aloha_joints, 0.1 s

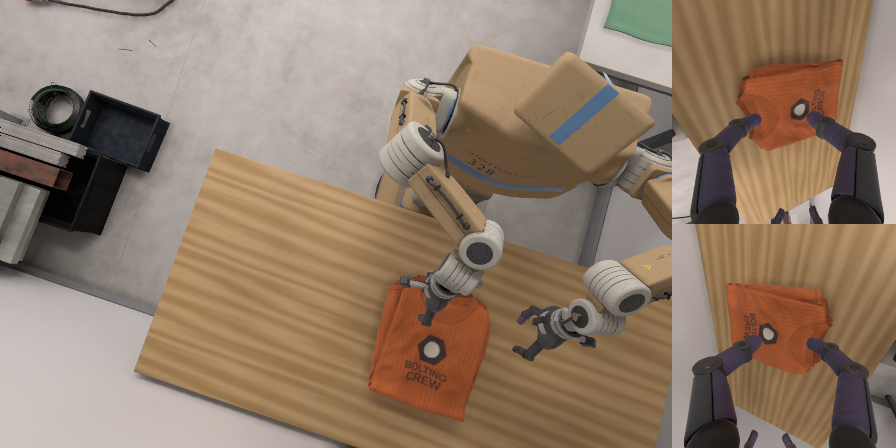R joints 142 5 -116 79 -71 33 -22, 488 -122 301, 35 3 -94, -93 -8 -35, 53, tips 0 -35 146, 0 35 147. L joints 142 5 -116 78 -71 34 -23, 489 121 301, 34 -4 -94, 94 -8 34, 53, tips 0 35 146, 0 -35 146. Torso joints 432. Base. Camera 460 -356 1216, -10 -3 -99, -31 95 0
[2.470, 0.088, -2.033, 1.355, -1.237, 0.591, -0.395, 0.42, 0.000, 0.035, 0.146, 0.000, -0.035, 0.146, 2.471, 0.094, -2.027, 1.371, -1.239, 0.579, -0.386, 0.42, 0.000, -0.035, 0.146, 0.000, 0.035, 0.147, 0.432, 0.000, 0.000, 0.000]

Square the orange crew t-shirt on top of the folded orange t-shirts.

[2.455, 0.090, -2.014, 1.373, -1.225, 0.572, -0.368, 0.39, 0.000, 0.032, 0.146, 0.000, -0.032, 0.146, 2.459, 0.144, -2.000, 1.461, -1.221, 0.515, -0.346, 0.38, 0.000, -0.031, 0.146, 0.000, 0.031, 0.147, 0.432, 0.000, 0.000, 0.000]
